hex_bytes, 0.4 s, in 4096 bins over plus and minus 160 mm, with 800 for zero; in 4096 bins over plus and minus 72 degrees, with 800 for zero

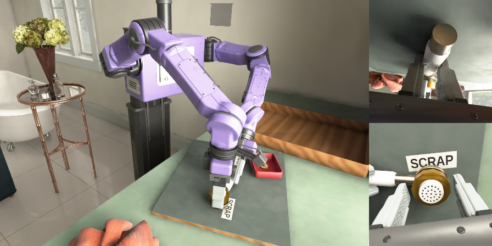R 96 444 498, 0 100 0, -23 0 -97, 67. L 144 464 585, -32 74 -59, 88 0 -47, 23. Base. Camera 497, 0 43 90, 100 -1 0

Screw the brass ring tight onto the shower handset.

8068018027FB7FE2D54A2800800800800800800D75800800800
